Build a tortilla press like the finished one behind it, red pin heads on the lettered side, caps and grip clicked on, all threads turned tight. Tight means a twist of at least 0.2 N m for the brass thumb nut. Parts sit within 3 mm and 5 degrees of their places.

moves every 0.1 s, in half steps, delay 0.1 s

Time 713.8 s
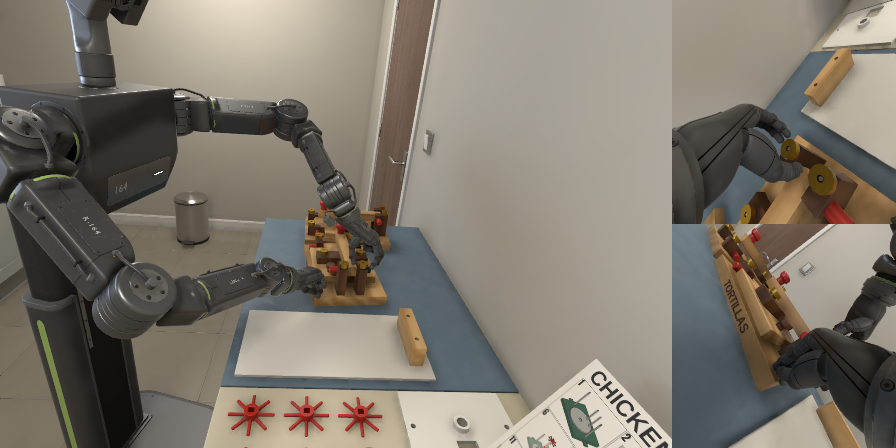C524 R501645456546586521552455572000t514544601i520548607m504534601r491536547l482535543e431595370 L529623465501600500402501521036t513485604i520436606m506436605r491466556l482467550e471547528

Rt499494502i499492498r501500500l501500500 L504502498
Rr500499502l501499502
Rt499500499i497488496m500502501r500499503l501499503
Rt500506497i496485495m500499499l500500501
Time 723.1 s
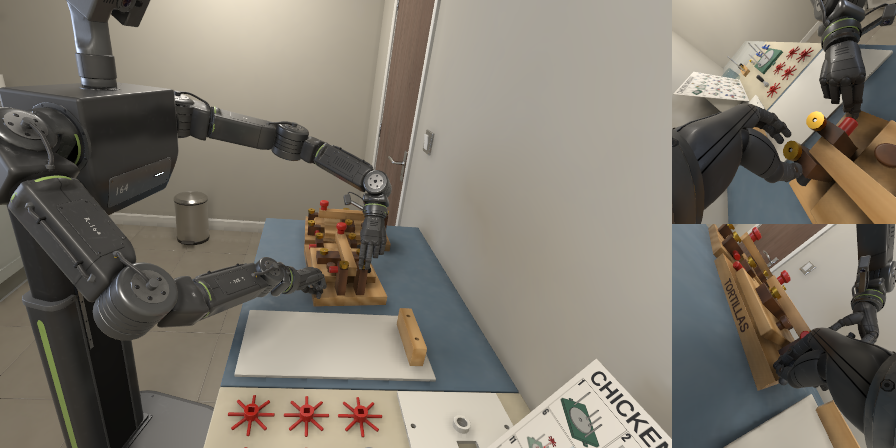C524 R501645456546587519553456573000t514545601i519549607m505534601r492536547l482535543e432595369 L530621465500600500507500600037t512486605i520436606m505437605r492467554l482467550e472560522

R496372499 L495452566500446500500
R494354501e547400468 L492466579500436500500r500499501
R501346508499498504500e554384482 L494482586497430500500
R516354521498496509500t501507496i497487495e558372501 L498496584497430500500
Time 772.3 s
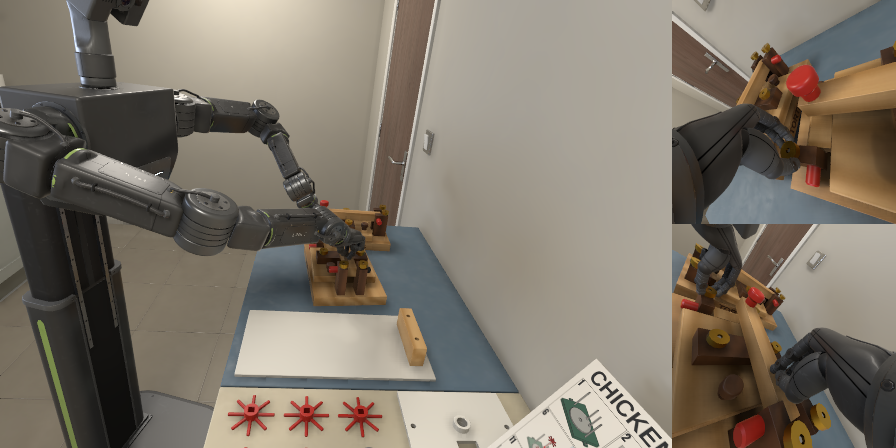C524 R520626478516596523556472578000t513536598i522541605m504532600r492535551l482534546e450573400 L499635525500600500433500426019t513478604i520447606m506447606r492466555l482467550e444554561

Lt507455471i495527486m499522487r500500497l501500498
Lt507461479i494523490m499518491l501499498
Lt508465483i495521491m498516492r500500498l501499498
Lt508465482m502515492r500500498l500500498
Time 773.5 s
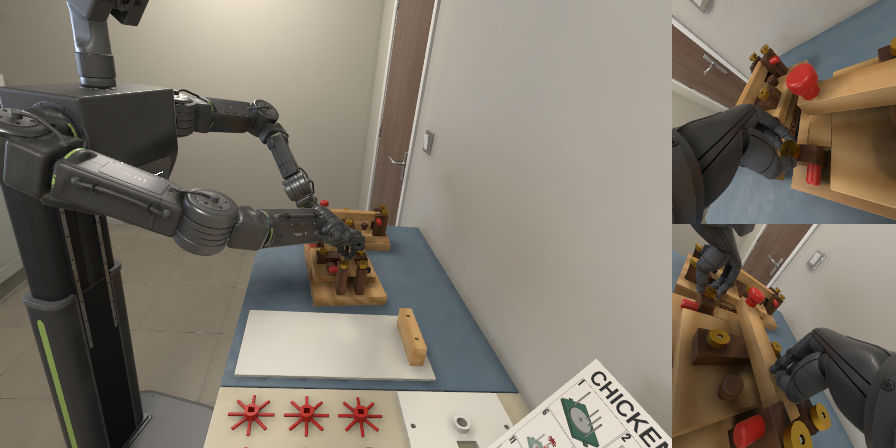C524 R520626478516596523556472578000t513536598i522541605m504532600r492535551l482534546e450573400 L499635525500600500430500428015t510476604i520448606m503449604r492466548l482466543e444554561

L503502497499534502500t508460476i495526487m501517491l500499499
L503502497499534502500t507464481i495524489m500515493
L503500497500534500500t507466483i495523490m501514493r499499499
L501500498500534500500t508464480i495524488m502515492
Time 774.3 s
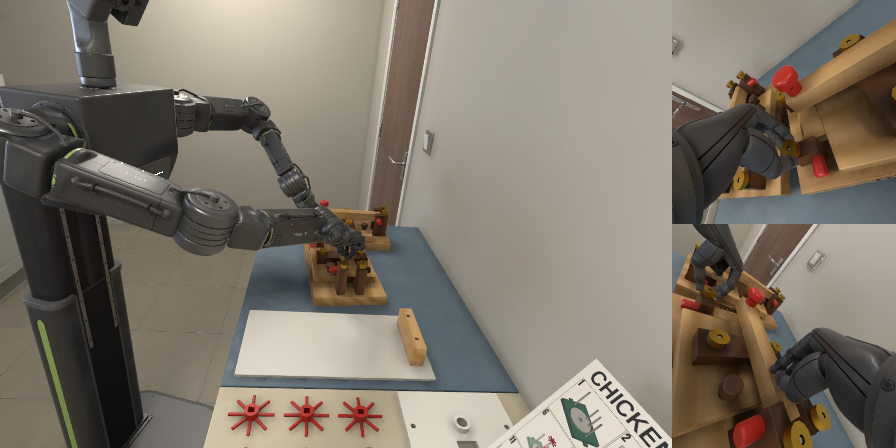C524 R520626478516596523556472578000t513536598i522541605m504532600r492535551l482534546e450573400 L499635526500600500409500459015t512476604i521447606m507449604r491464547l482464542e436553566

L504500495499534502500t508458474i493528485m497518490
R495530496496500502500 L502500494499534502500t509455469i492530483m497521488
L502500494500530500500
L501500496500524500500t510456469
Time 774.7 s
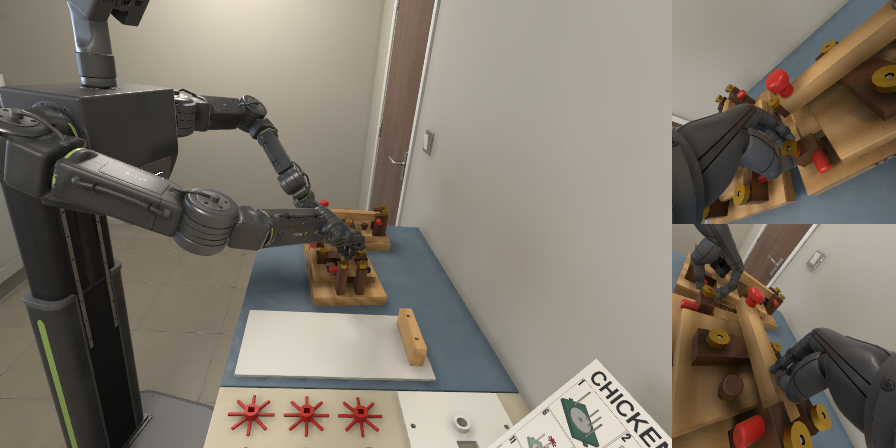C524 R520626478516596523556472578000t513536598i522541605m504532600r492535551l482534546e450573400 L499635526500600500403500478014t510475604i522447606m505449604r491464547l481464543e432552568

L503500497500516500500
L503500497500514500500
L503500497500512500500
L503500497500512500500
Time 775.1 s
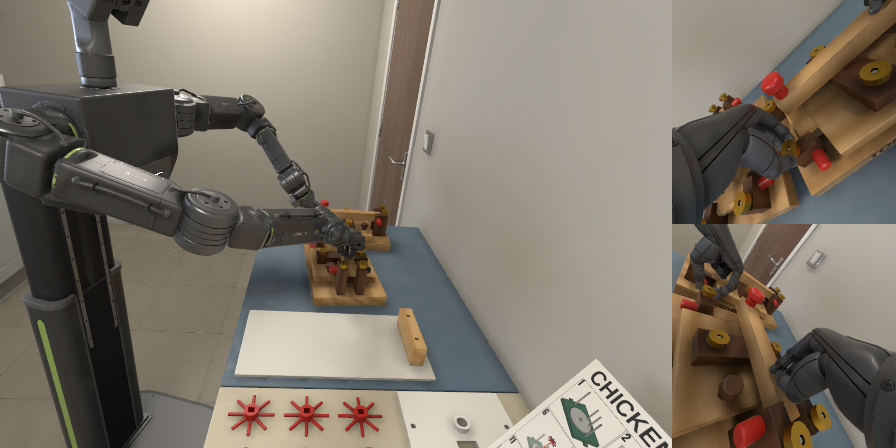C524 R520626478516596523556472578000t513536598i522541605m504533600r492535551l482534546e450573400 L499635526500600500401500488014t511475604i521447606m503450604r491464547l481464543e431552569

L503500497499514502500
L501500496500522503500
L501500496500524503500
L501500496500522500500i494532482m501519489
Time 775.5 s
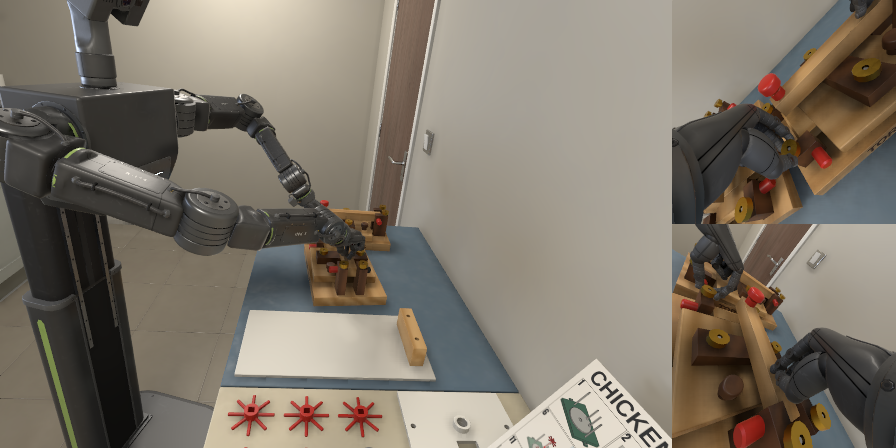C524 R520626478516596523556472578000t513536598i522541605m504533600r492535551l482534546e450573400 L499635526500600500400500497014t512475604i521447606m503450604r491464547l481464543e429551569

L501500496500516500500
L501500496500514500500
L501500496500512500500
L501500496499512502500
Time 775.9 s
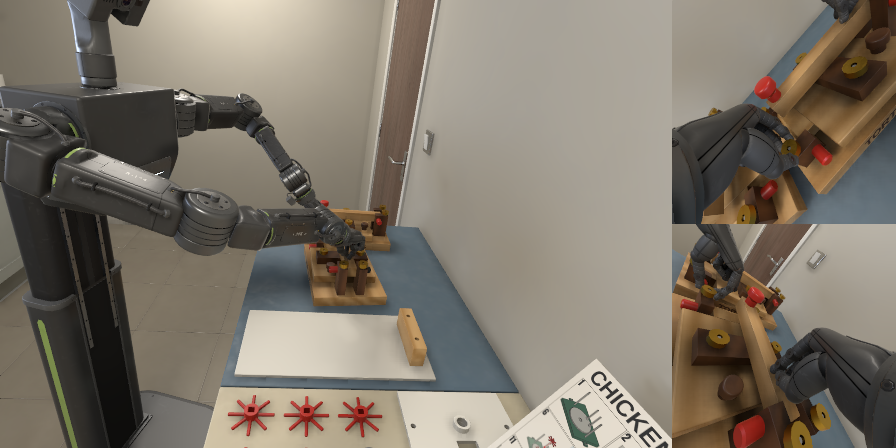C524 R520626478516596523556472578000t513536598i522541605m504533600r492535551l482534546e450573399 L499635526500600500400500506014t514475604i520446606m503451604r491464547l481464543e428551570

L501500496499512502500
L501500496499512502500m501517490
L502500494500512500500
L502500494500512500500
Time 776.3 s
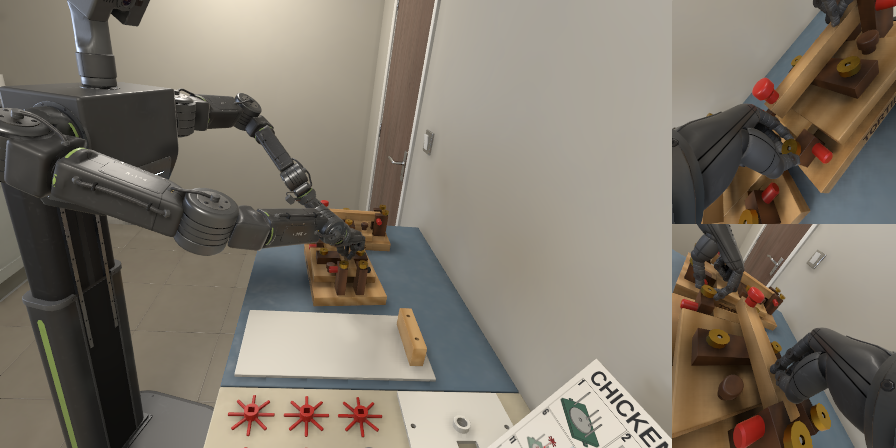C524 R520626478516596523556472578000t513536598i522541605m504533600r492535551l482534546e450573399 L499635526500600500401500513014t515475604i520446606m503451604r491464547l481464543e427551570

L502500494500512500500
L501500496502512501500t504456470
hold
hold
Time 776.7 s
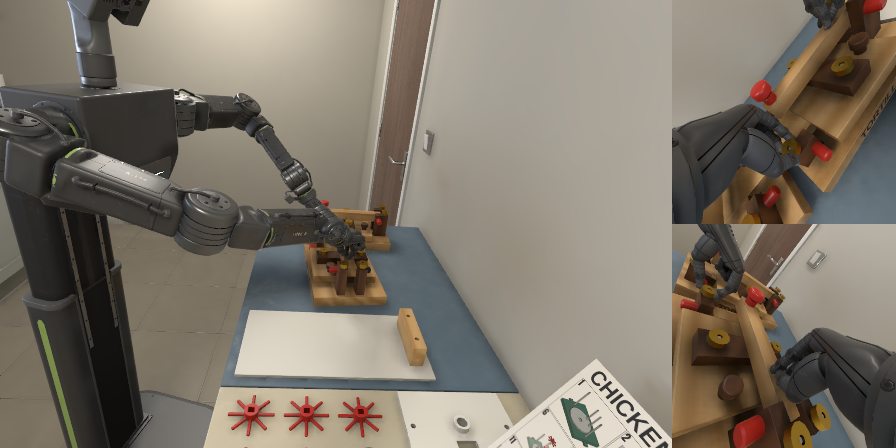C524 R520626478516596523556472578000t513536598i522541605m504533600r492535551l482534546e450573399 L499635526500600500402500519014t515475604i520446606m503451604r491464547l481464543e427551570

L501500496499502502500
hold
hold
hold
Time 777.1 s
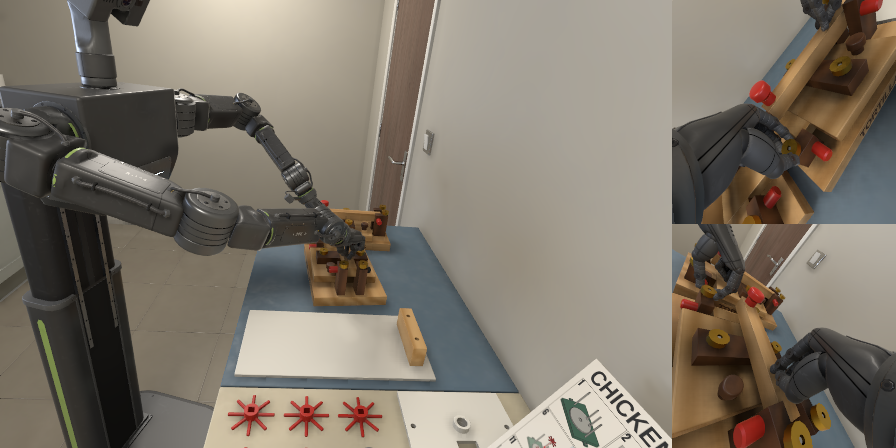C524 R520626478516596523556472578000t513536598i522541605m504533600r492535551l482534546e450573399 L499635526500600500402500521014t515475604i520446606m503451604r491464547l481464543e427551570

L499500494500512500500
L499500494500522500500
L499500494500528500500t503456470i495533481m501516491
L501500496502528501500
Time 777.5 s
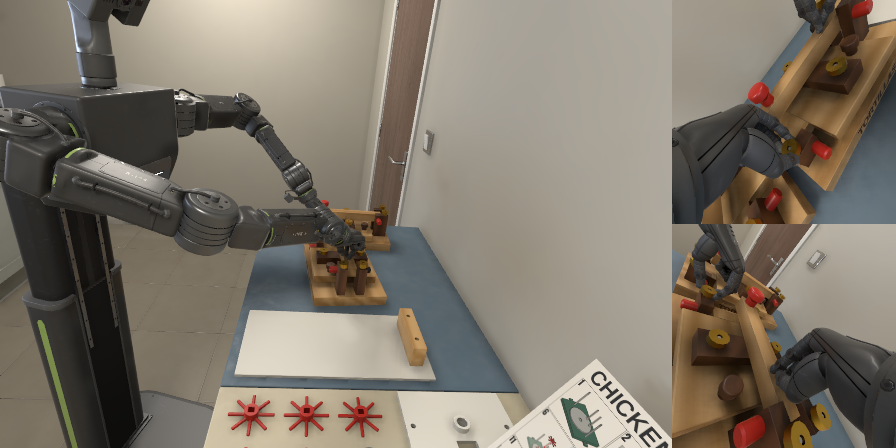C524 R520626478516596523556472578000t513536598i522541605m504533600r492535551l482534546e450573399 L499635526500600500404500527014t514475604i520446606m503451604r491464547l481464543e427551570

hold
hold
L499500494499504502500
hold
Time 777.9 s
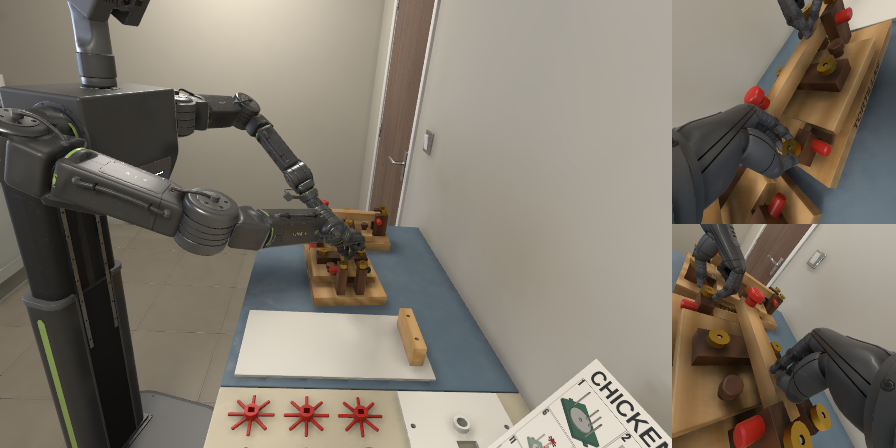C524 R520626478516596523556472578000t513536598i522541605m504533600r492535551l482534546e450573399 L499635526500600501407500536014t514475604i520446606m504451604r491464547l481464543e426551570

hold
hold
L499500494500506500500
L499500494500510500500
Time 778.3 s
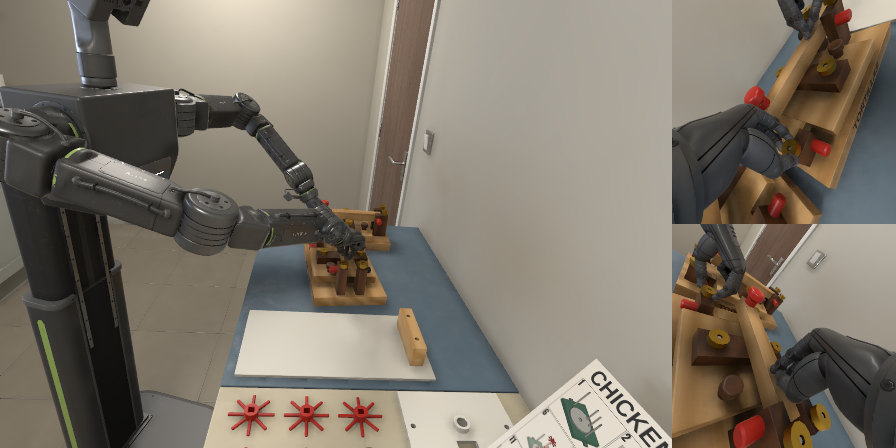C524 R520626478516596523556472578000t513536598i522541605m504533600r492535551l482534546e450573399 L499635526500600500407500537014t513475604i520446606m504451604r491464547l481464543e426551570

L499500494502514501500
L499500494500514503500t503456470
hold
hold
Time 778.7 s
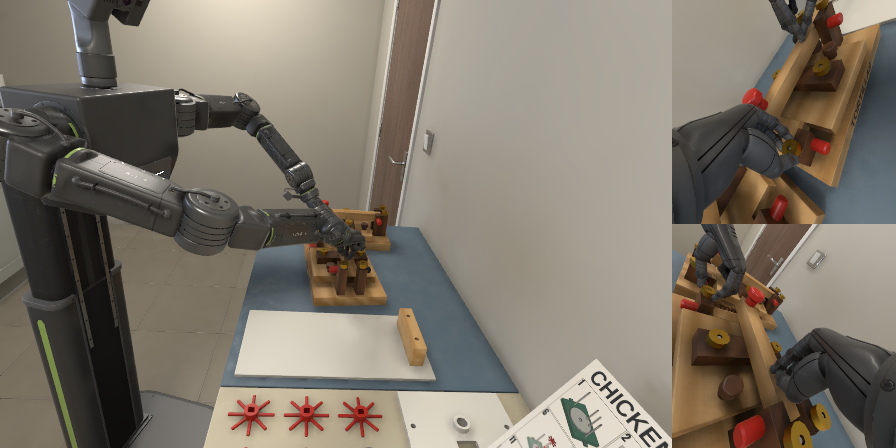C524 R520626478516596523556472578000t513536598i522541605m504533600r492535551l482534546e450573399 L499635526500600500410500543014t513475604i520446606m504451604r491464547l481464543e426551570

hold
hold
L499500494500502500500
hold
hold
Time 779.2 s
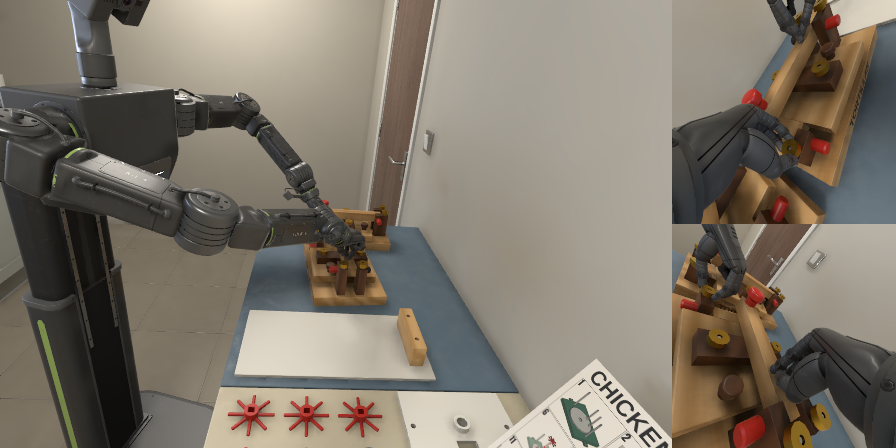C524 R520626478516596523556472578000t513536598i522541605m504533600r492535551l482534546e450573399 L499635526500600500410500544014t512475604i520446606m504451604r491464547l481464543e426551570

hold
L499502494500508503500
L499502494500512503500
L498502496500516503500
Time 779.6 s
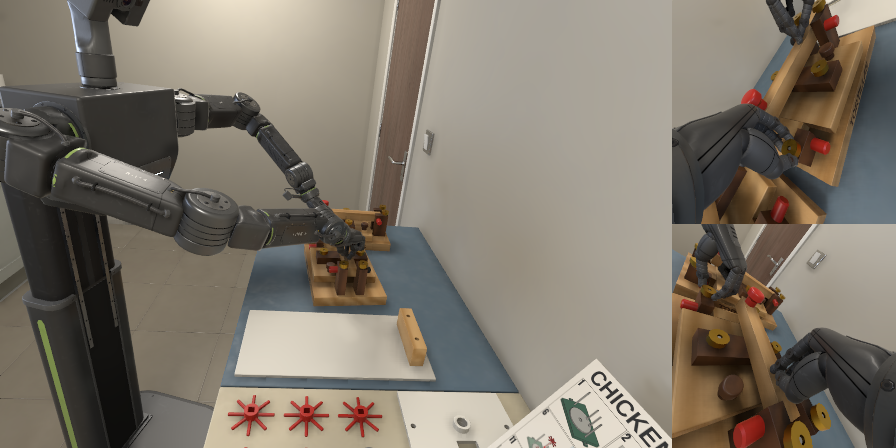C524 R520626478516596523556472578000t513536598i522541605m504533600r492535551l482534546e450573399 L499635526500600500411500545014t512475604i520446606m504451604r491464547l481464543e426551570

L498500496500516503500
L498500496500514500500
Lt503456471
hold
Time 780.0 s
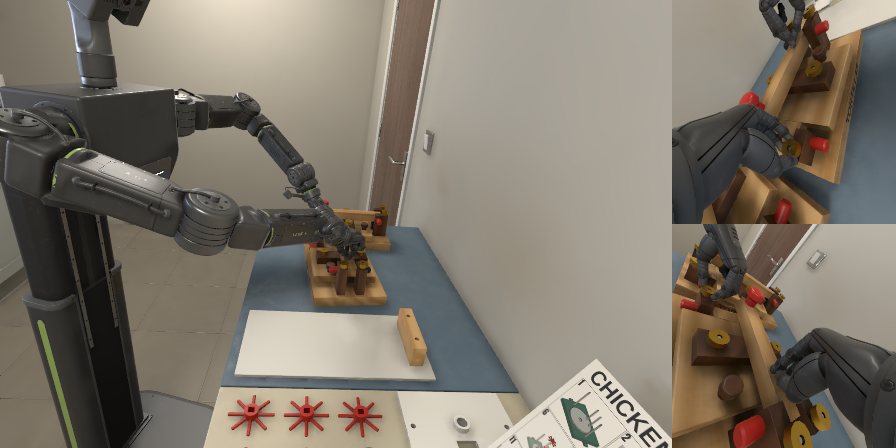C524 R520626478516596523556472578000t513536598i522541605m504533600r492535551l482534546e450573399 L499635526500600500415500552014t512475604i520446606m504451604r491464547l481464543e427551570

L499502494500502503500
hold
hold
hold
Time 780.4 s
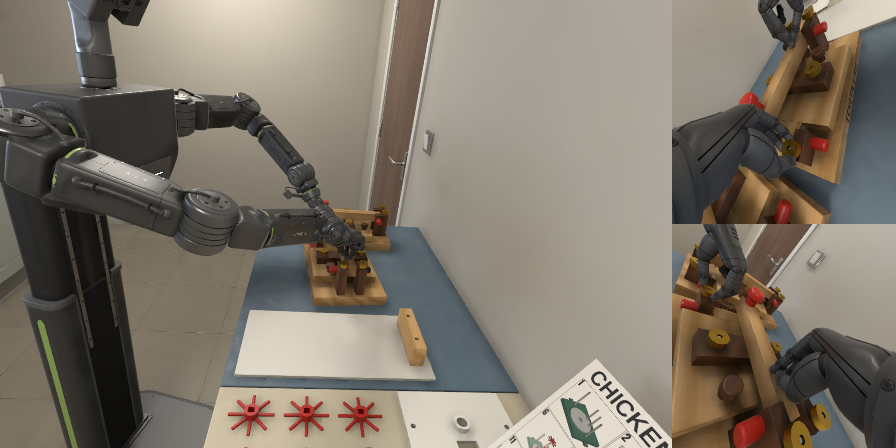C524 R520626478516596523556472578000t513536598i522541605m504533600r492535551l482534546e450573400 L499635526500600500415500553014t510475603i520446606m504450604r491464547l481464543e427551570

L501500498500500500500
hold
hold
Lt506457471i494534480m500516491
Lt503470486i496522490m501510495
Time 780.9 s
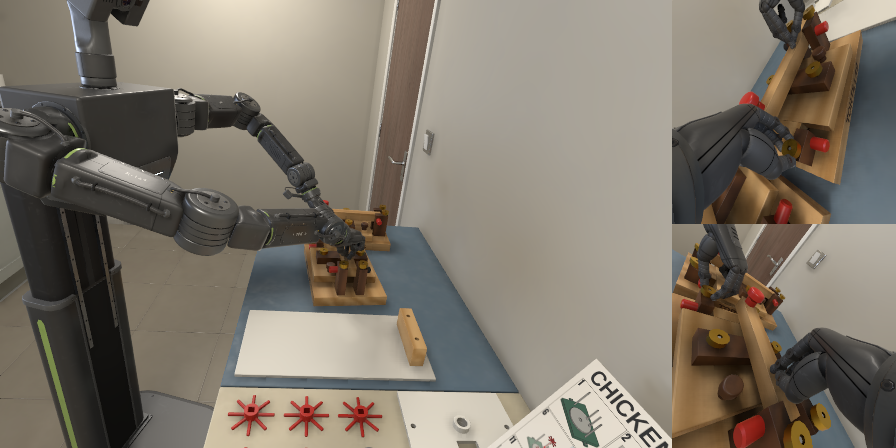C524 R520626478516596523556472578000t513536598i522541605m504533600r492535551l482534546e450573400 L499635526501600500415501552014t509475603i520446606m504451604r491464547l481464543e427551570

L498500496t500494499i499504499m500502499
L498502493t500501500i497499500m498500500
L497502495500504503500t500501500i495497500m498499500
L498502496t500501500i498498500m499499500
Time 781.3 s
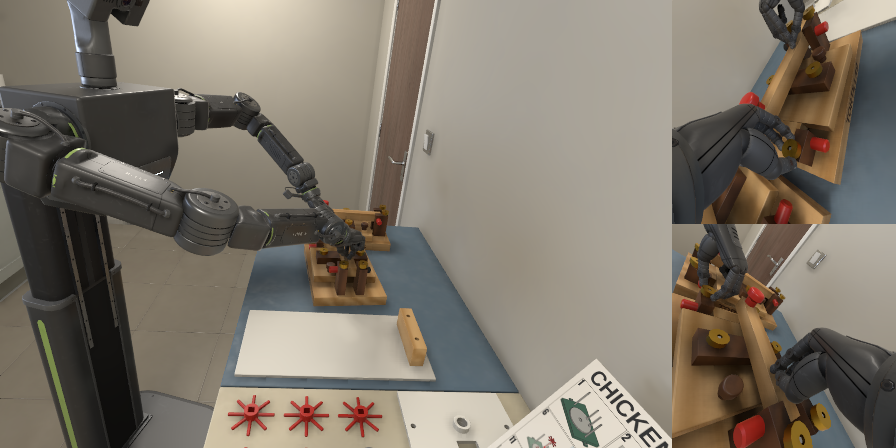C524 R520626478516596523556472578000t513536598i522541605m504533600r492535551l482534546e450573400 L499635526501600500415501552018t509477604i521445606m504449605r491464547l481464543e427551570

Lt501501500i499498500m500498500
Lt502506500i499494500m501493500r500501502l500501502
Lt502509500i499492499m501487499r500501503
Lt502507500i500494499m502488499r500502506l501502504
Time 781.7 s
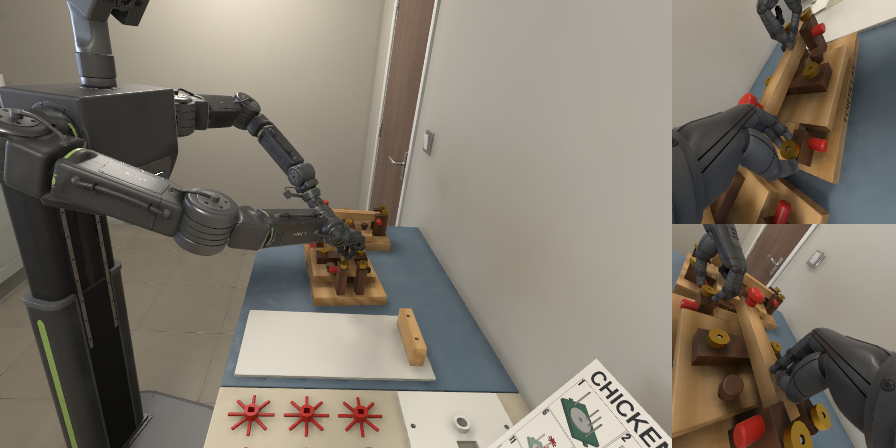C524 R520626478516596523556472578000t513536598i522541605m504533600r492535551l482534546e450573400 L499635525500600500415500553026t510481604i520440606m504443605r492464548l481465544e427551570

Lt502503500m501495500r500500504l500501502
Lr500500503l501502503
Lm500502501r500500502l501501503
L501500498i500501500
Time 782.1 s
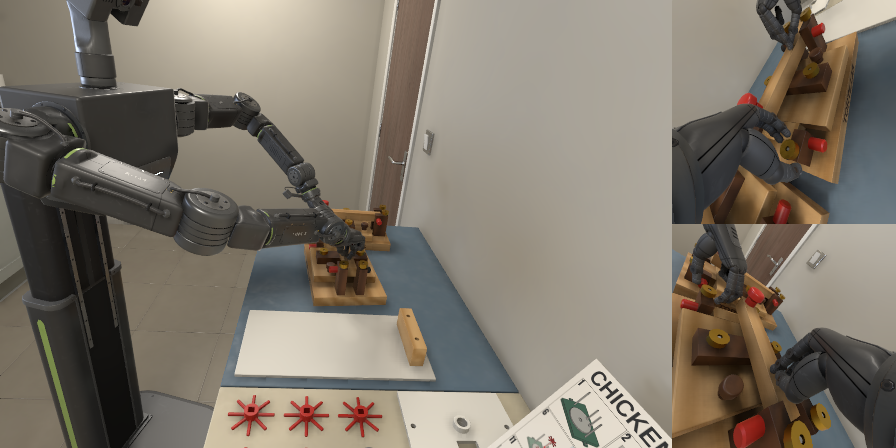C524 R520626478516596523556472578000t513536598i522541605m504533600r492535551l482534546e450573400 L499635525500600500415500553037t512486604i520436605m505435605r492465553l482467547e427551570

L501482496500498500500r500500501
L502458491500496500500r500500501l500500501
L507426469500484500500
L510404444502468501500r500501501
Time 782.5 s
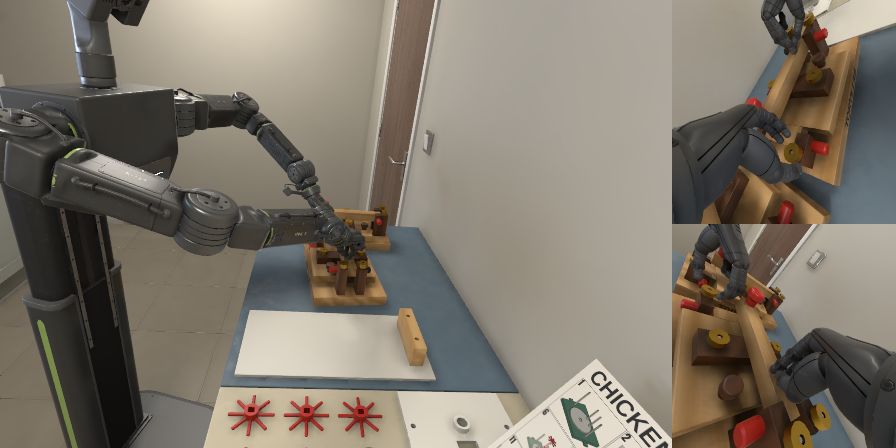C524 R520626478516596523556472578000t513536598i522541605m504533600r492535551l482534546e450573400 L499631525500600500415500552036t512486604i520437605m505437605r492465555l482468550e426550571

L515416412502452501500
L521446388503438500500
L524482382501434498500
Rm499508505 L523502387498436496500
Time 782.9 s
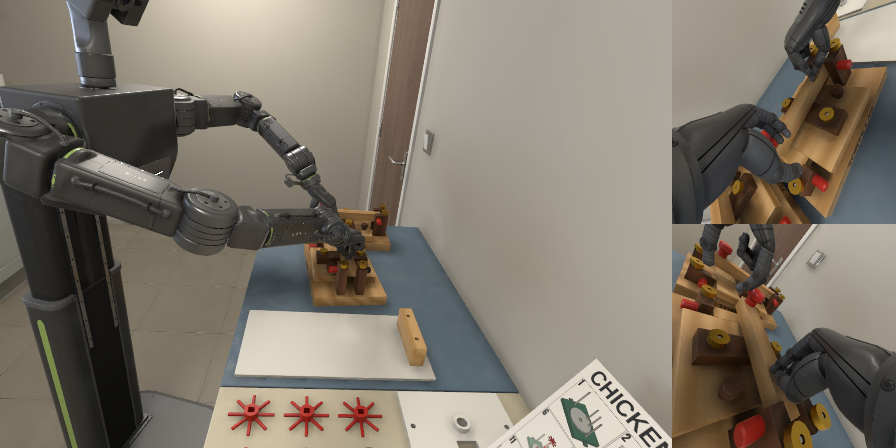C524 R520626478516596523556472578000t513536598i522541605m504533601r492535551l482534546e450573400 L500619511498600501404498528036t512486604i520437605m505437605r492466555l482468550e429549570

L518524406498448496500e604516436
L514540423497458497500e590518437
L508548449498472499500
L506544471500484500500
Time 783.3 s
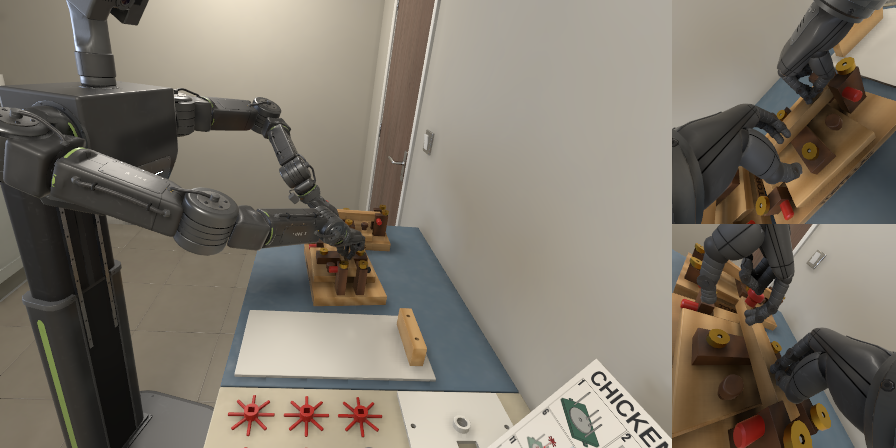C524 R520626478516596523556472578000t513536598i522541605m504533601r492535551l482534546e450573400 L503622495500600500400500499036t512486604i520437605m505437605r492466555l482468550e446551560

L503530490
hold
hold
hold
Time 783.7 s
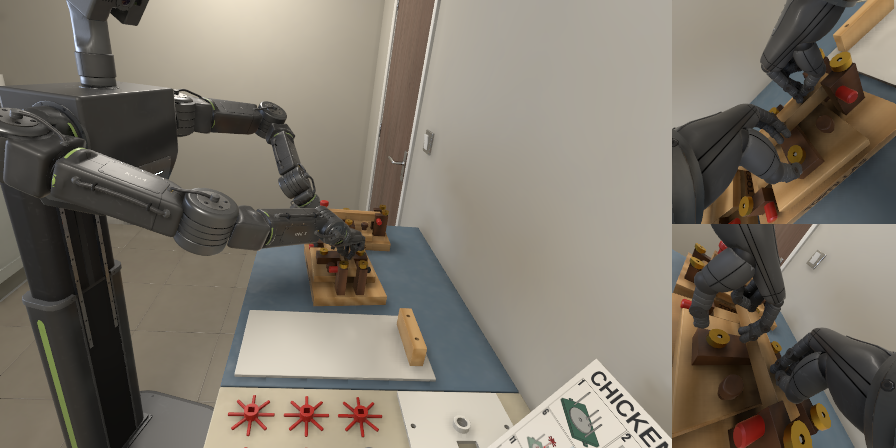C524 R520626478516596523556472578000t513536598i522541605m504533601r492535551l482534546e450573400 L503627493500600501400500494036t512486604i520437605m505437605r492466555l482468550e451554555

hold
L500514500
L499524502
L499530502497500500500
L502526501
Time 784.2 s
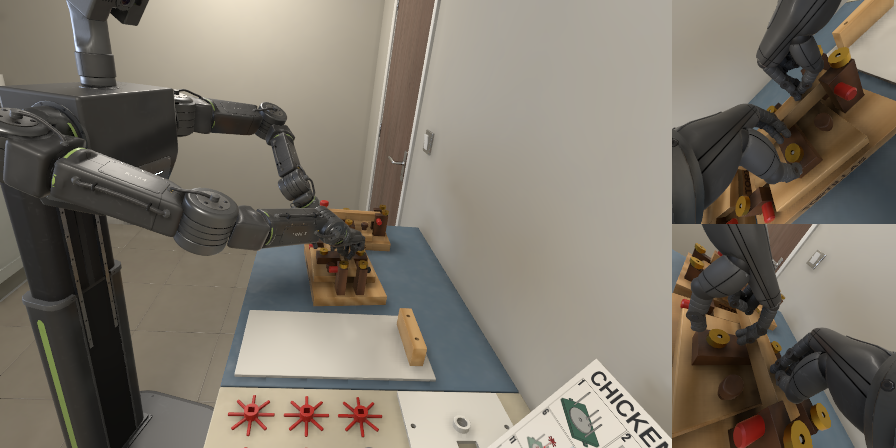C524 R520626478516596523556472578000t513536598i522541605m504533601r492535551l482534546e450573400 L503629493500600500400500494036t512486604i520437605m505437605r492466555l482468550e451554555

hold
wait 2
L500502500
hold
hold
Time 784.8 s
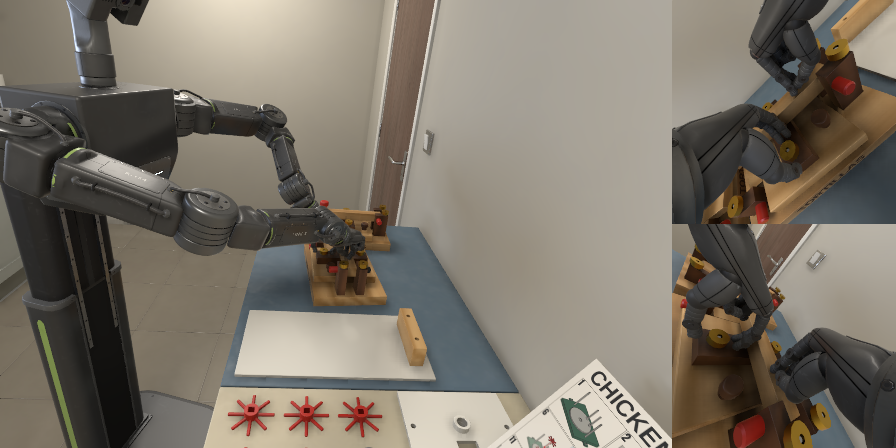C524 R520626478516596523556472578000t513536598i522541605m504533601r492535551l482534546e450573400 L503632493500600499400500494036t512486604i520437605m505437605r492466555l482468550e451556555

Lt500496501i500505500m500505500
hold
Lt500496500i500505500m500505500
Lt500495500i500505500m500505500
Lt500495500i500505500m500505500
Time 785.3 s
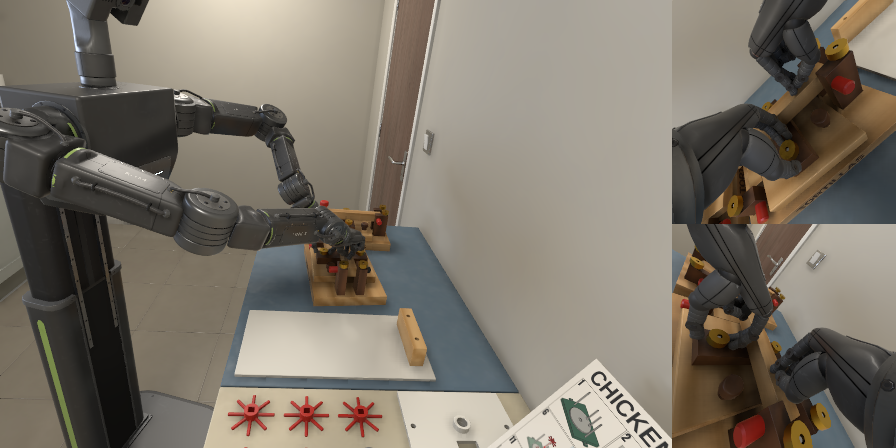C524 R520626478516596523556472578000t513536598i522541605m504533601r492535551l482534546e450573400 L503632493500600499400500494028t513482605i520442605m505442605r492466555l482468550e451556555

Lt500496500i500505500m500505500
Lt500495500m500501500
Lt502481494i499509497m500509496r500500499l500499499
Lt505463481i497518492m499518490r500500497l500500498
Lt508453468i496525487m499525485l501500498
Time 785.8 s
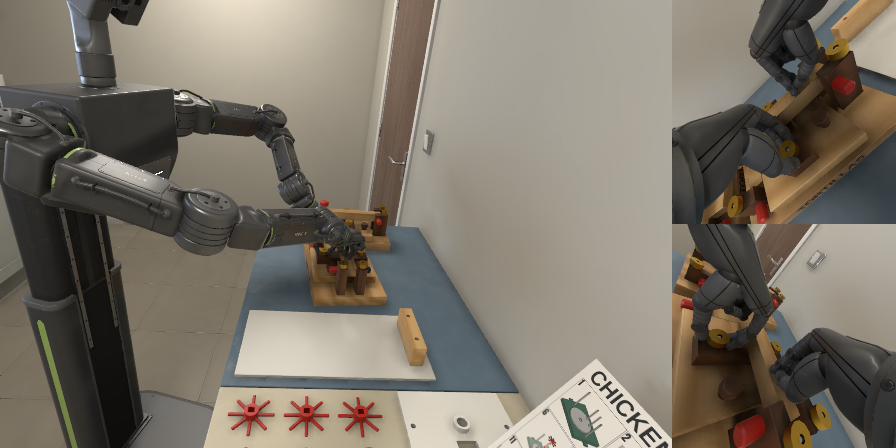C524 R520626478516596523556472578000t513536598i522541605m504533601r492535551l482534546e450573400 L503632493500600499400500494019t513477605i520446606m505445605r492466555l482467550e451556555

Rm498508505 L503500500t505457472i496524489m499523487l501500498
Lt504457472i496525488m500524486r500500498l501499498
Lt504456469i496526487m500525485r500500498
Lr500500498l500500498
Lr500500498l500500498
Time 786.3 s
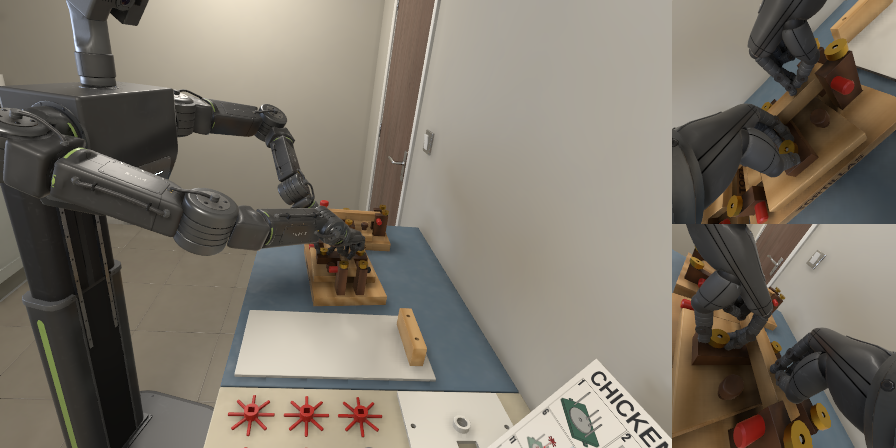C524 R520626478516596523556472578000t513536598i522542605m504533601r492535551l482534546e450573400 L503632493500600499400500494015t515474604i520447605m504447605r492466551l483467546e451556555

hold
Lr500500498l500499498
hold
L502500501500504500500
L502500501500516500500r500499499l500499499
L502500501500526500500
L502500501500532500500
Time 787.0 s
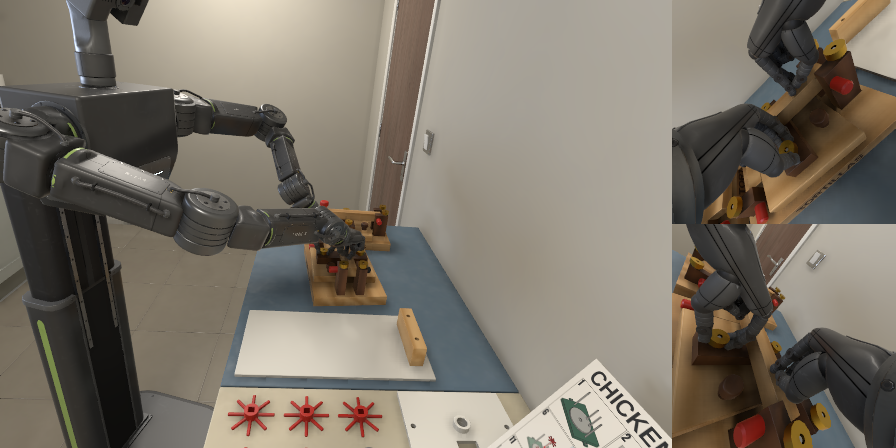C524 R520626478516596523556472578000t513536598i522542605m504533601r492535551l482534546e450573400 L503632493500600499400500497015t515474604i520447605m504447605r492466548l482466543e451556555

L503500500500534500500
L503500500500534500500t501456469m500524486r499499499
L503500500500534500500
L503500500501534498500
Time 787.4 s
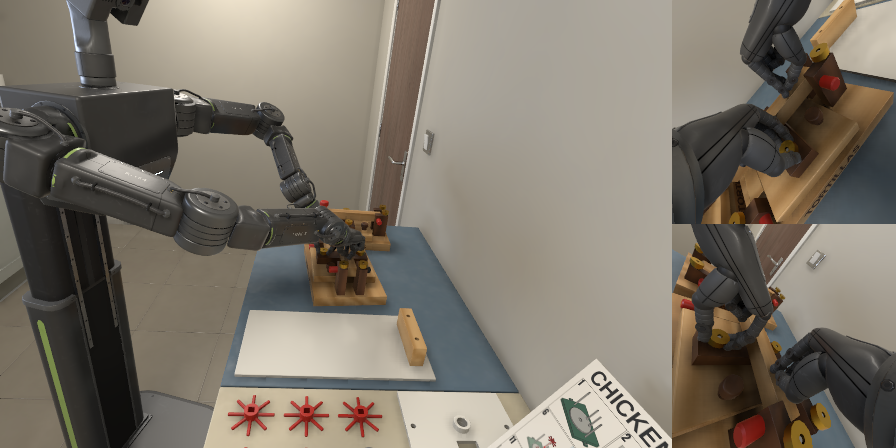C524 R520626478516596523556472578000t513536598i522542605m504533601r492535551l482534546e450573400 L503632493500600499401500515014t517474604i520447605m504448604r492465547l482465543e449555557

L503500500500534500500
L503500500500534500500e495486506
L503500500500534500500
L503500500500534500500
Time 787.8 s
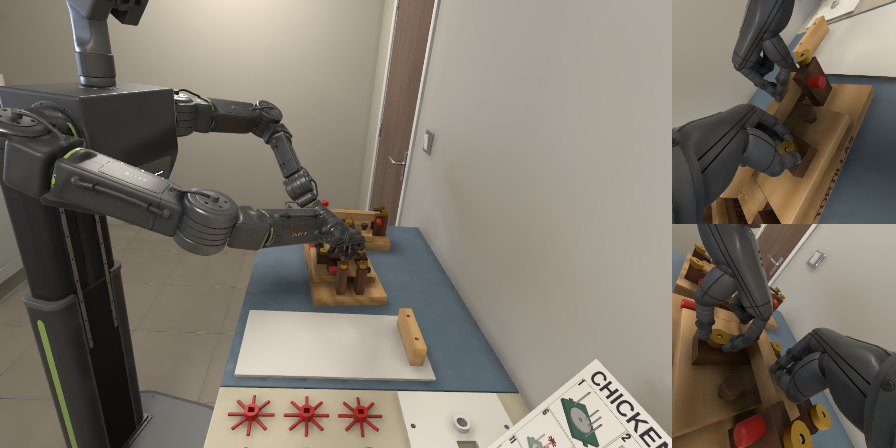C524 R520626478516596523556472578000t513536598i522542605m504533601r492535551l482534546e450573400 L503632493500600500406500533014t517474604i519447605m504448604r491465547l482465543e447553559

Rm499507505 L503500500500530500500t499456469r500499500
L503500500500524500500
L503500500500518500500
L503500500500514500500
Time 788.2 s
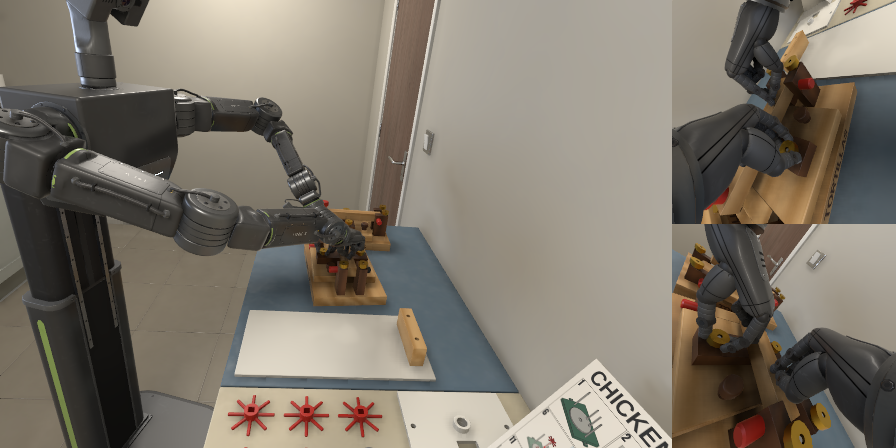C524 R520626478516596523556472578000t513536598i522542605m504533601r492535551l482534546e450573400 L503632493500600500413500549014t518474604i519447605m504448604r491464547l482465543e447552559

L501500498500498500500t497456469m500523487
hold
hold
hold
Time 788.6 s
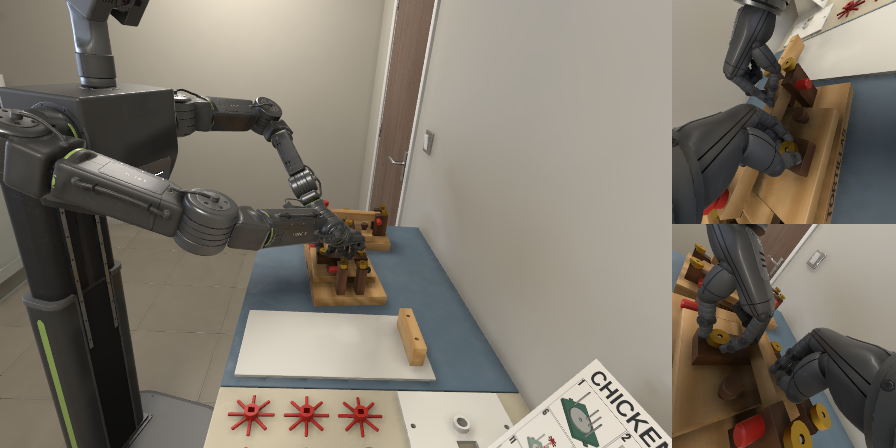C524 R520626478516596523556472578000t513536598i522542605m504533601r492535551l482534546e450573400 L503632493500600500414500551014t517474604i519447605m504448605r491464547l482465543e447551559

hold
L503500500500506500500
L504500501500510500500
L504500501500514500500
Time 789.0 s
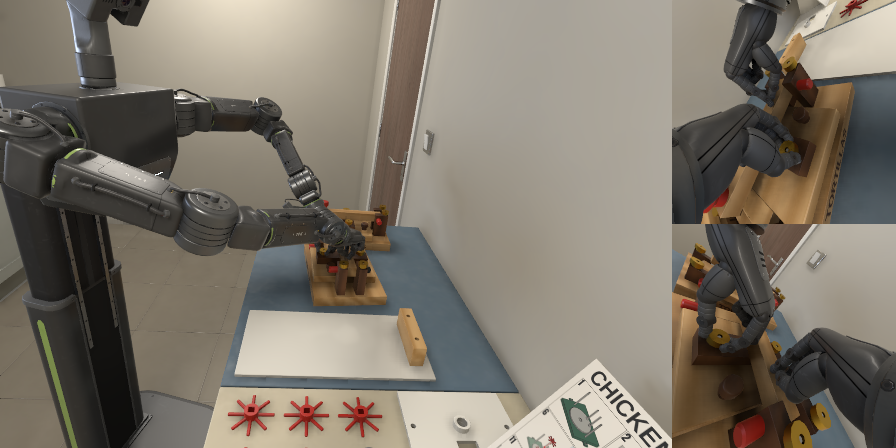C524 R520626478516596523556472578000t513536598i522542605m504533601r492535551l482534546e450573400 L503632493500600500414500551015t517475604i519447605m504448605r491464547l482465543e447552559

L504500501500514500500
hold
hold
hold
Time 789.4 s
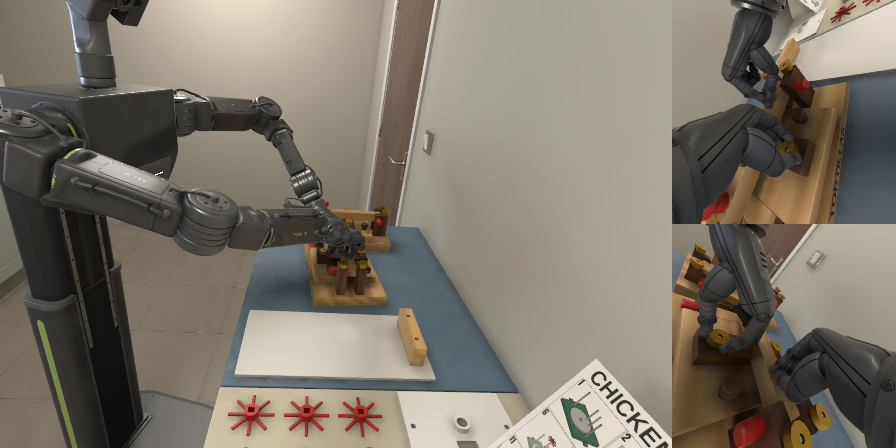C524 R520626478516596523556472578000t513536598i522542605m504533601r492535551l482534546e450573400 L503632493500600500417500556015t517475604i519447605m504448605r491464547l482465543e447551559

hold
L503500500502506501500i496525488m499523486
L503500500502510501500
L503500500500514500500
L504500498500514500500i495523489
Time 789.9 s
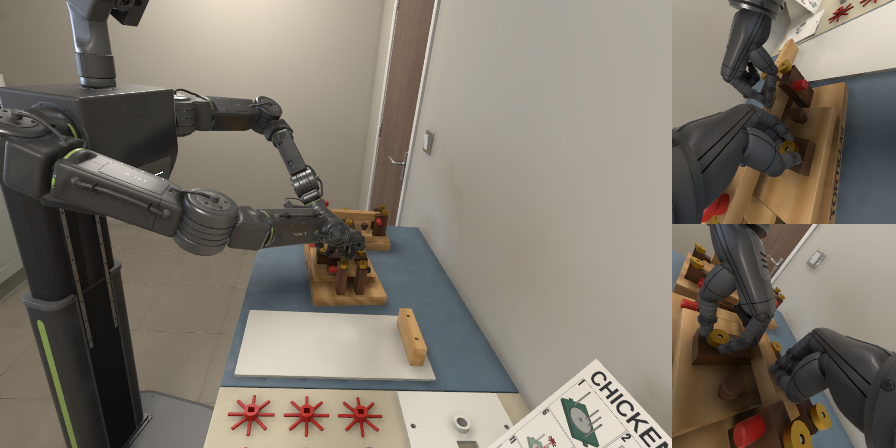C524 R520626478516596523556472578000t513536598i522542605m504533601r492535551l482534546e450573400 L503632493500600500418500557015t517475604i521447605m505448605r491464547l482465543e447551559

hold
Rm498507505 Li494520490
hold
hold
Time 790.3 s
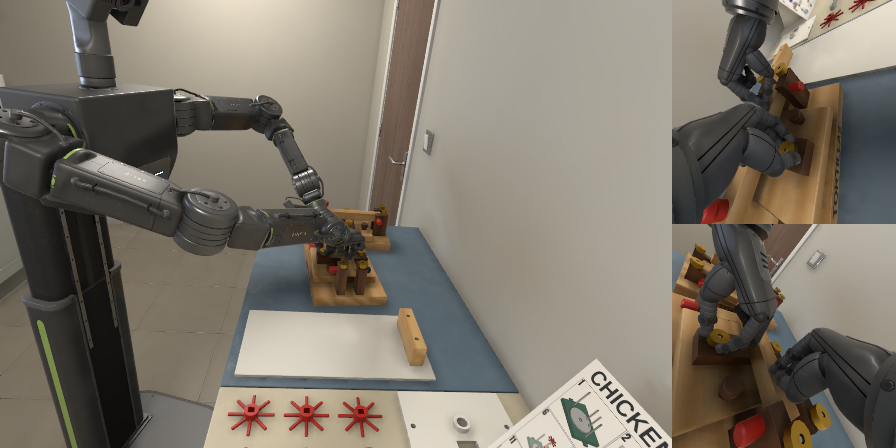C524 R520626478516596523556472578000t513536598i522542605m504533601r492535551l482534546e450573400 L503632493500600500421500562013t517474604i522449605m504447605r491464547l482465543e447550559

Li494518491
hold
L506500502t497474489i498510497m500514494
R497532497 Lt502501500i507502500m500502500
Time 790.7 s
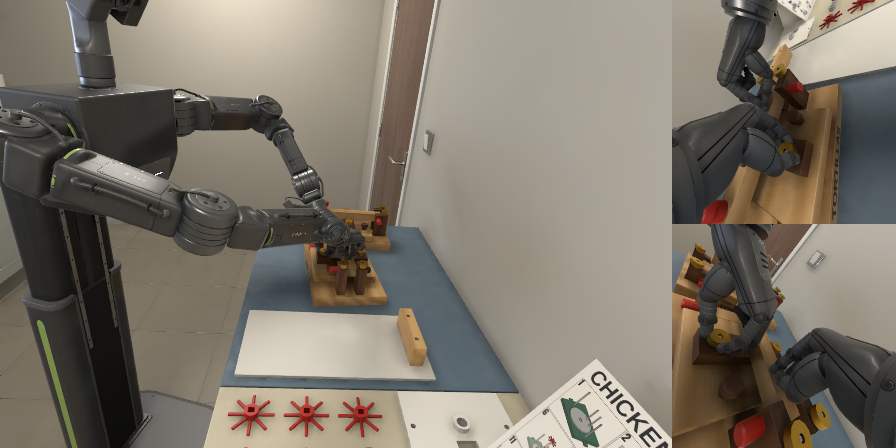C524 R520626478516596523556472578000t513536598i522542605m504534601r492535551l482534546e450573400 L503632492500600500422500562013t515473604i516450604m505446605r491464547l482465543e447550559

Ri498497499m499505504 Lt503503501i508498501m499500500
L506502505t501503500i503495501m499500499
Lt500503500i502495500m499500499
Lt499503500i501496500m500499499
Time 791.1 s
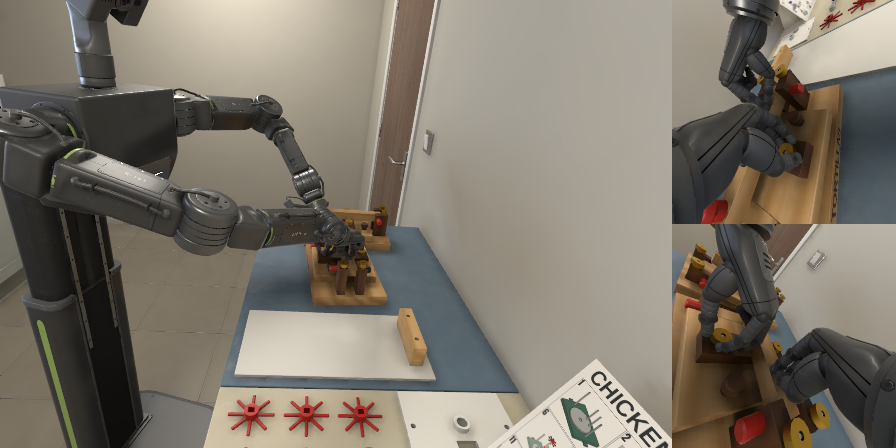C524 R520626478516596523556472578000t513536598i521542605m504535601r492535551l482534546e450573400 L503632493500600500422500562016t518476604i523450604m505444606r491464547l482465543e447550559

Rm499505504 Lt497509500i500491500m500493499r500502502l500501503
Ri499497499 Lt496509500i499490501m501489499r500502503
Li498492501m501493500r500502506l501502505
Lt498502500i497495500m501499500l500500503
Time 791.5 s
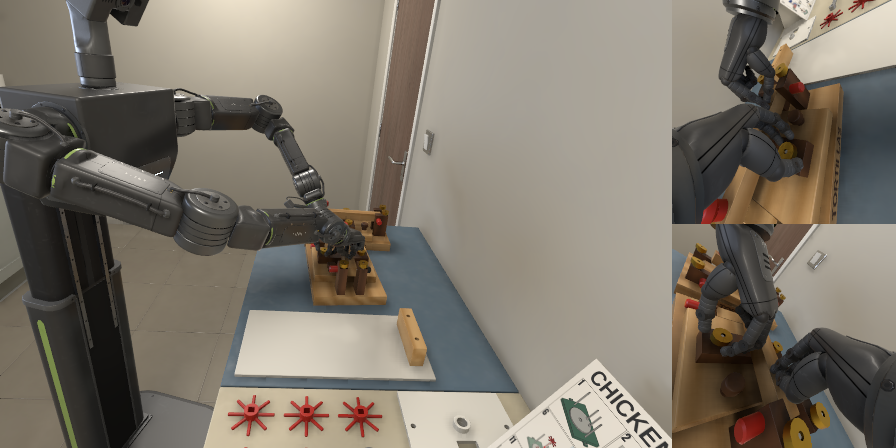C524 R520626478516596523556472578000t513536598i521542605m504535601r492535551l482534546e450573400 L503632493500600500422500562031t515483604i523441605m505437605r491465549l482466545e447550559

R497532497 Li498498500l500500502
Lr500500502l500500501
L503502500500498500500r500500502l500500501
L503502503500480500500i499500500
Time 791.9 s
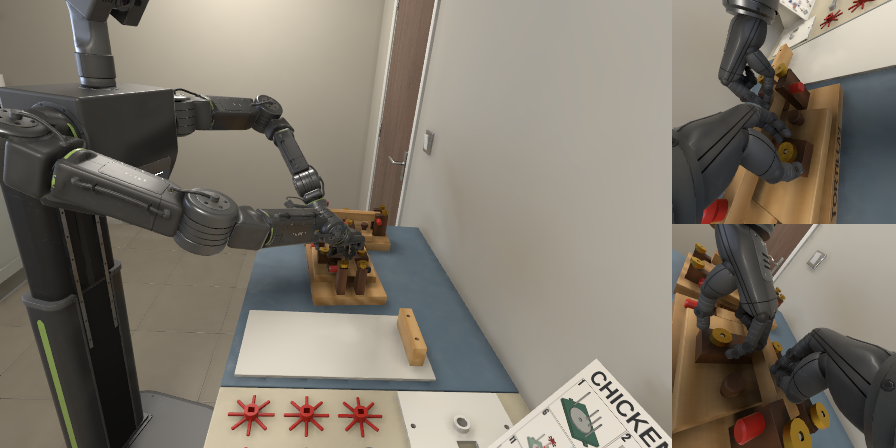C524 R520626478516596523556472578000t513536598i521541605m504535601r492535551l482534546e450573400 L503632493500600500422500562036t514485604i521436605m506436605r491466554l482467548e447550559

L505502507500460500500t499500500l501500501
L505502507500444500500
L506502505500438500500
L504500501500436500500l500501501
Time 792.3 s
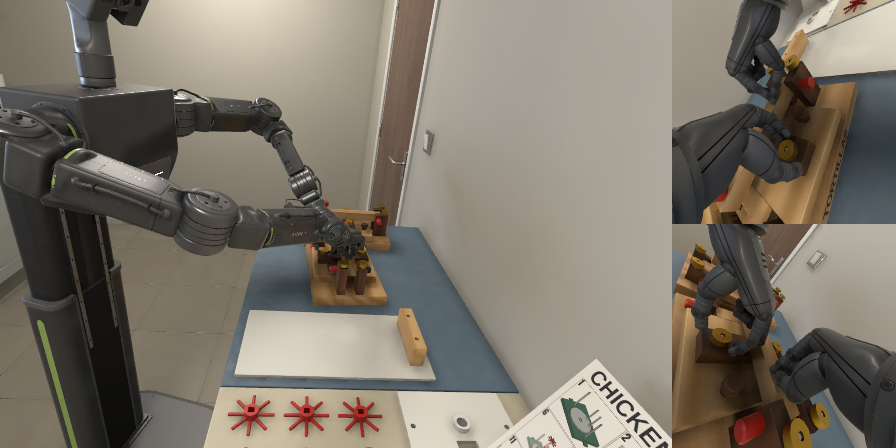C524 R520626478516596523556472578000t513536598i521541605m504535601r492535551l482534546e450573400 L504632494500600500410500544036t513485604i520436605m506436605r491466555l482467549e446552559

L503500500500436500500e518514484
L503500500500436500500
L503500500500440500500
L503500500500456500500
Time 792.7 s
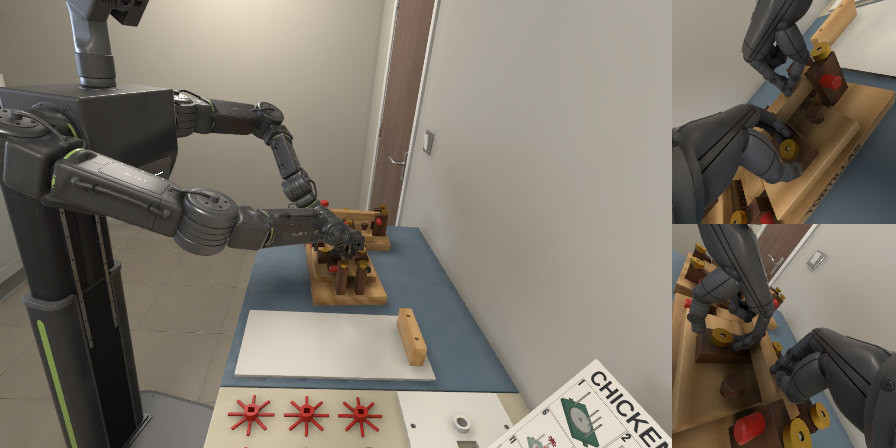C524 R520626478516596523556472578000t513536598i521541605m504535601r492535551l482534546e450573400 L504632494500600500400500509036t513485604i520436605m506436605r491466555l482468550e448555557

Rt496498502
hold
hold
hold
